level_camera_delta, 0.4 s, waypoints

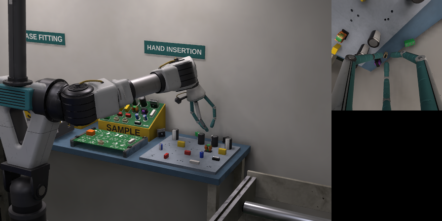R 181 730 2084, 34 94 9, 22 -17 96, 23, tips 0 -18 200, 16 9 199, -16 9 200. Base. Camera 1604, 0 30 95, 100 0 0

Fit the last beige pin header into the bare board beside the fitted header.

R535522503509519499501t500500500i501500500m500500500 B500500500
